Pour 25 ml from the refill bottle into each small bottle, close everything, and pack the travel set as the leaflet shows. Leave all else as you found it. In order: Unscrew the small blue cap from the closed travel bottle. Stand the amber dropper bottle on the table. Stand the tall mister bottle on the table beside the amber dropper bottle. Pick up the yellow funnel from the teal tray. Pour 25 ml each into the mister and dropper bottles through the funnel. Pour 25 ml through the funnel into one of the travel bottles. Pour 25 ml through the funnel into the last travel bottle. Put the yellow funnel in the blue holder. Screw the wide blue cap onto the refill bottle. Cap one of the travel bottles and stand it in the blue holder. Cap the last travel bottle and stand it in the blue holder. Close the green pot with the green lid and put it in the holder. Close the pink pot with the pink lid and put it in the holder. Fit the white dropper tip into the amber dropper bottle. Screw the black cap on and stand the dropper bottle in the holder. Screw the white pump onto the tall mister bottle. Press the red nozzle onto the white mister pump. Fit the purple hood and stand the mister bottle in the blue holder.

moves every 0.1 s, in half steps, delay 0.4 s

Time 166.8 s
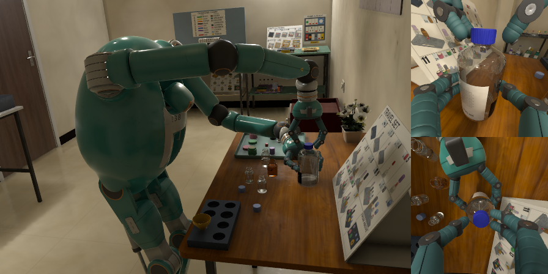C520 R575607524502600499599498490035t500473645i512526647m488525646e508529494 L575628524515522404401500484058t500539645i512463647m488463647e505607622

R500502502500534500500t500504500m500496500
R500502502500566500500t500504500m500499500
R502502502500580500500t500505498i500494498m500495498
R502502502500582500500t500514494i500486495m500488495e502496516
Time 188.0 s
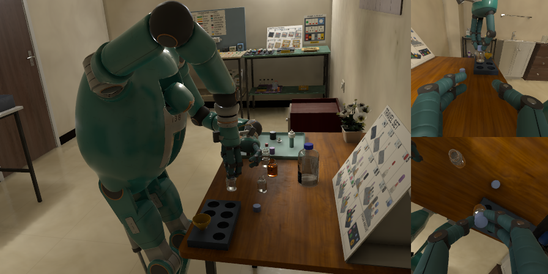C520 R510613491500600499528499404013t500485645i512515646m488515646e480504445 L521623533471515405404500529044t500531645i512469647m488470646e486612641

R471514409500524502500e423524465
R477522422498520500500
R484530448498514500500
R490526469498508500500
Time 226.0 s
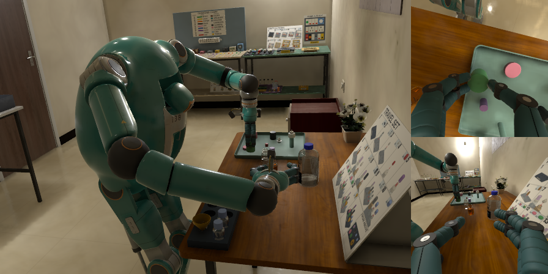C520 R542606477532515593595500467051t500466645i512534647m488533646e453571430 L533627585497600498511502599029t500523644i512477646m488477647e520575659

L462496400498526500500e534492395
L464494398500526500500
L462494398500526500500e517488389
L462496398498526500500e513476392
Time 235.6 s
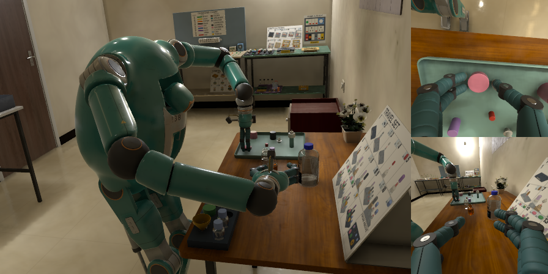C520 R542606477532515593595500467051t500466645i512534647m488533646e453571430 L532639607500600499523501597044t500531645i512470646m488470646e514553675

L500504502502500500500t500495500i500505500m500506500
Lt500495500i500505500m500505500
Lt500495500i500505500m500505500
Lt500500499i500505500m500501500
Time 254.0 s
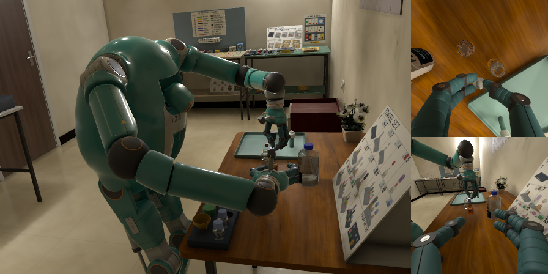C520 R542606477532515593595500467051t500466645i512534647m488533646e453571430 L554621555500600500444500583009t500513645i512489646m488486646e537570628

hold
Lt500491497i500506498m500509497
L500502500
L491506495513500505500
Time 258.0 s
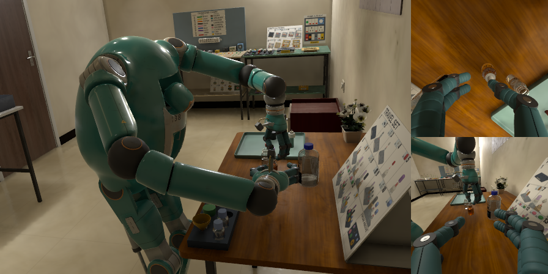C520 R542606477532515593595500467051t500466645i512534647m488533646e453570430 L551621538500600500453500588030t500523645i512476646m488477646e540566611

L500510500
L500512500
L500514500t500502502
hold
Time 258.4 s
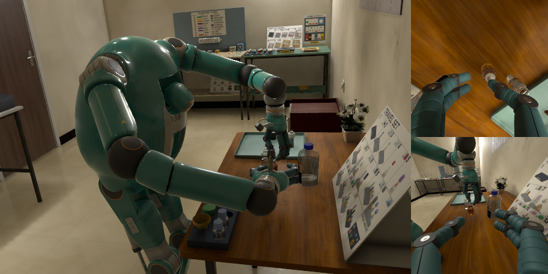C520 R542606477532515593595500467051t500466645i512534647m488533646e453571430 L551621538500600501453499588030t500523645i512476646m488477646e540566611

hold
R502506514t500496501i500503500m500504501 L498502502
R502512532498502502500e489522505 L498486502
R503518556496504502500t500497500e479540513 L499466506
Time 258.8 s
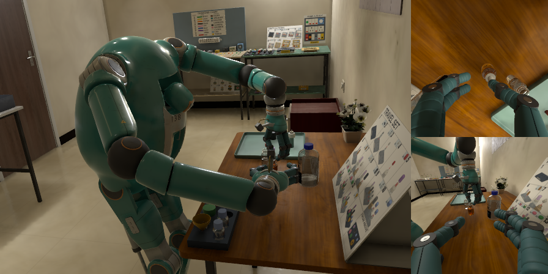C520 R542606477532515593595500467051t500466645i512534647m488533646e453571430 L551621538500600501453499588030t500524645i512476646m488477646e540566611

R501526576494506503500m500501500e478552521 L495454511
R501534589494508503500e481556528 L488474520t500499499
R501538591494508501500 L487506526
R501542591494508501500 L488524522
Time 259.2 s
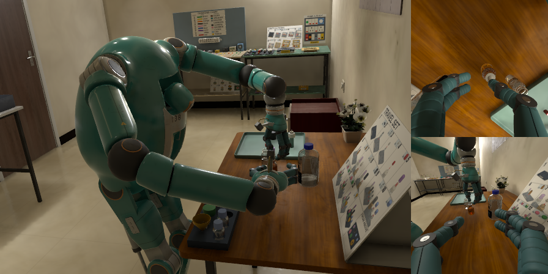C520 R542608480533516593594500467056t500463646i512536647m488536647e452573430 L551620538500600501453499588031t500525646i512476646m488477646e540566611

R501546591494508503500 L493526513
R501548589494508503500 L497516506
R500550587494506503500
R500550583494506503500
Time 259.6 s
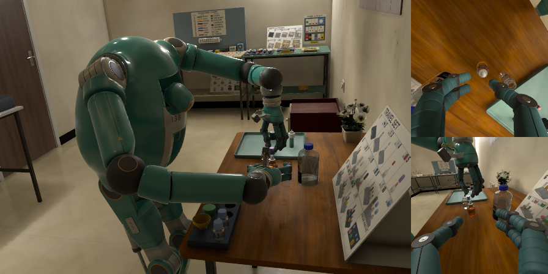C520 R542614498537520591593500462057t500462645i512537647m488537647e448584436 L549615542500600500453500588031t500525646i512476646m488477646e541564615

R501546574496506502500e517520528
R499536557496506502500
R500524536
R500510518
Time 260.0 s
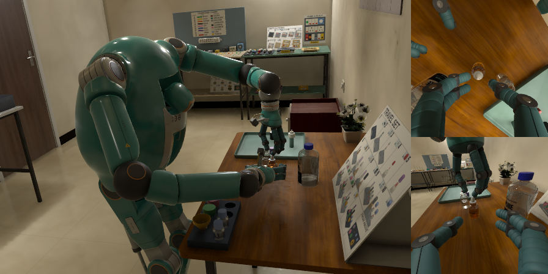C520 R543625518541525588590500457058t500462645i512537647m488537647e450590442 L548619544500600500453500588031t500524646i512476646m488477646e540566617

hold
hold
hold
R507506511t500502500i500498500m500498500
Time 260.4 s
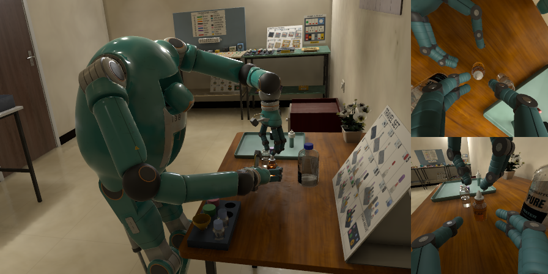C520 R543632530544527585589500454058t500462645i512537647m488537647e454594447 L548619544500600500453500588031t500524646i512476646m488477646e540566617

R515510526t500510499i500492499m500492499
R521514540t500503500i500498500m500498500 L500500500
R523516544t500511498i500491498m500491498
R520512536500502500500t500498500i500501500m500501500
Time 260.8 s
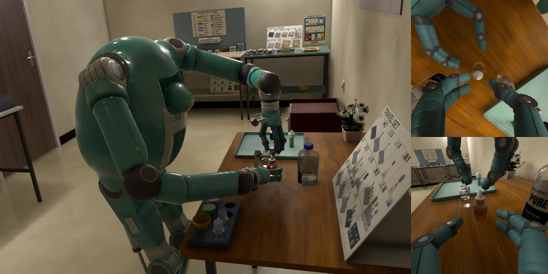C520 R543633532544528585589500454058t500462645i512537647m488537647e454594447 L548619544500600500453500588031t500524646i512476646m488477646e540566617

R513506521
R505504509t500495501i500503501
hold
hold
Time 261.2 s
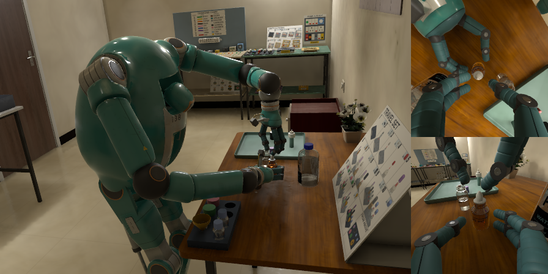C520 R547636539544527586589500454047t500468645i512532646m488532646e459597454 L548619544500600500453500588031t500524646i512476646m488477646e540566617

hold
Rt500504500i500495500m500495500
R500500498500500502500
Rt500505500i500495500
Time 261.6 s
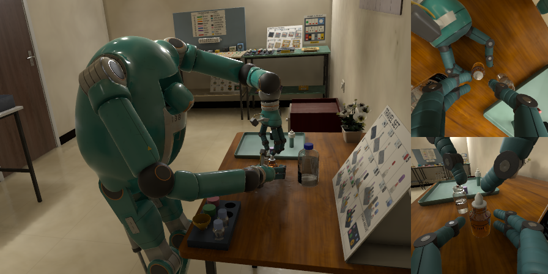C520 R549637542545527585588500453049t500466645i512533646m488533646e461598456 L548618544500600500453500588031t500524646i512476646m488477646e540566617

R500500500500500498500t500505500i500495500m500495500
Rt500504500i500495500m500495500
Rt500504500i500495500
Rt500504500i500495500m500495500
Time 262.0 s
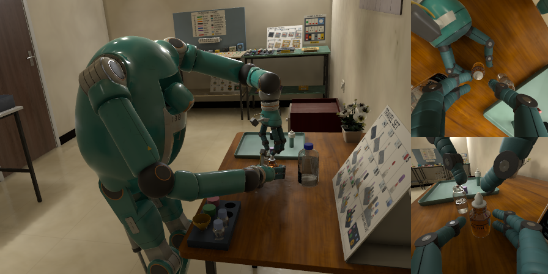C520 R549637542545528585588501453044t500468645i512530646m488530646e461598456 L548618544500600500453500588031t500524646i512476646m488477646e540566617

Rt500504500i500495500m500495500
Rt500499500i500501500m500499500
Rt500508497i500494498m500495498
Rt500518494i500487496m500488496
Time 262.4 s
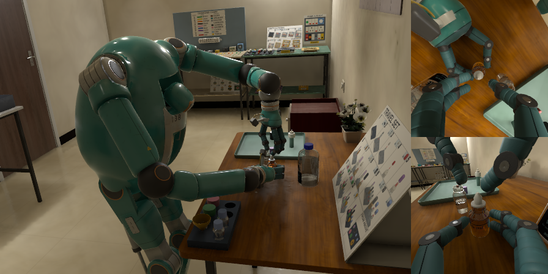C520 R549637542545527585588500453034t500473645i512525646m488525646e460598456 L548619544500600500453500588031t500524646i512476646m488477646e540566617

Rt500524491i500481494m500483494
Ri500482494
Rt500523491i500482494m500482494
Rt500522491
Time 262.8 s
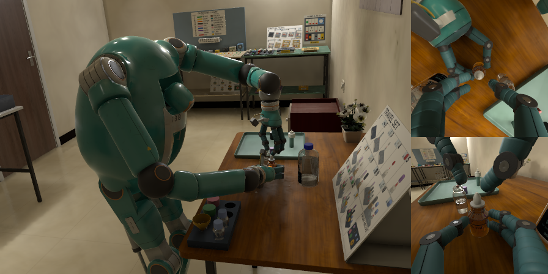C520 R549637542545527585588500453033t500473646i512524647m488523647e460598456 L548619544500600500453500588031t500524646i512476646m488477646e540566617

hold
hold
L500512500
L498522500
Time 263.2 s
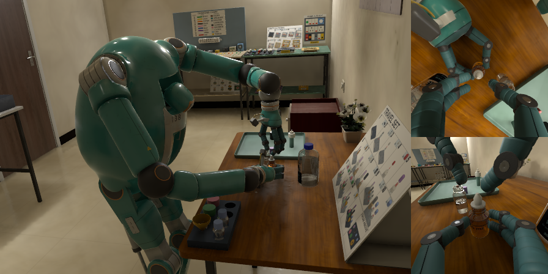C520 R549637542545527585588500453029t500476645i512522646m488522646e460598456 L548619544500600500453500588031t500524646i512476646m488477646e540566617

L498532498
L498534498
L498528500
L500516500
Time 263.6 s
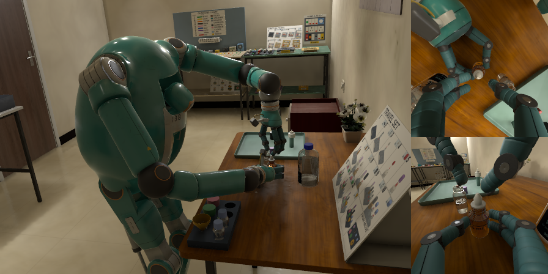C520 R549637542545527585588500453029t500477645i512522646m488522646e460598456 L548619544500600500453500588031t500524646i512476646m488477646e540566617

hold
hold
L500500500
hold
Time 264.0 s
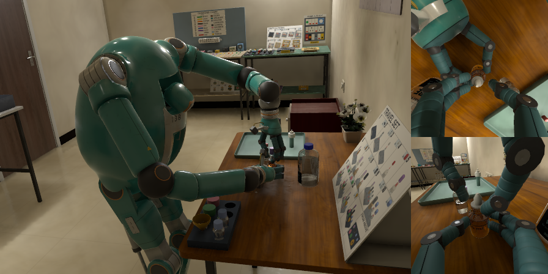C520 R549637542545527585588500453029t500477645i512522646m488522646e460598456 L547626543500600500453500588031t500524646i512476646m488477646e539570617

Lt500495500i500504501m500503501
L500500500500502500500m500504501
Lt500494500i500505500
Lt500494500i500506500m500505500
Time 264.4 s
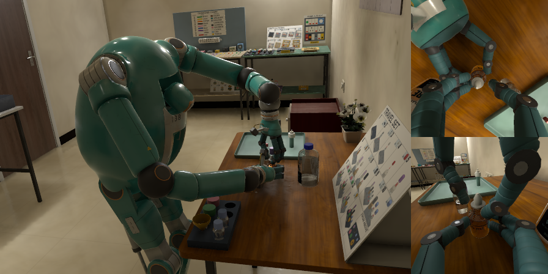C520 R549637542545527585588500453029t500477645i512522646m488522646e460598456 L547627543500600500453500588031t500524646i512476646m488477646e538570617

L500500500500498500500t500494500i500506500m500506500
Lt500494500i500506500m500506500
Lt500497500i500501500m500506500
L500500500t500497499i500503499m500502499
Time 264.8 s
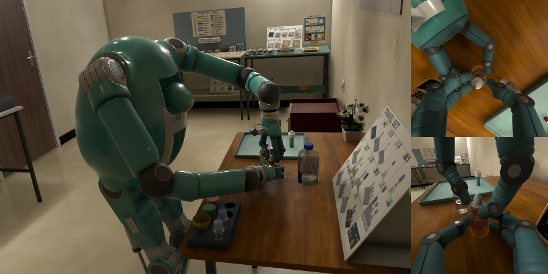C520 R549637542545527585588500453029t500477645i512522646m488522646e460598456 L547627543500600500454500589023t500520646i512480647m488479647e538570617

Lt500493496i500506497m500505497
Lt500489495i500510496m500508496
Lt500489495
hold
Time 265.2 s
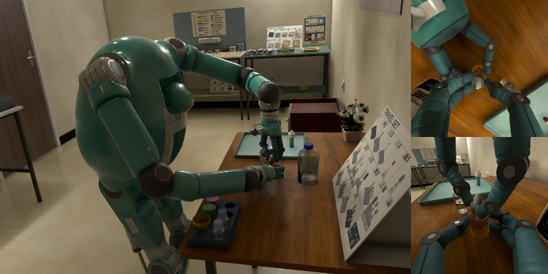C520 R549637542545527585588500453029t500477645i512522646m488522646e460598456 L547627543500600500453500588015t500515646i512484648m488484648e538570617

L500498500
L500496500
L500494500
L500492500
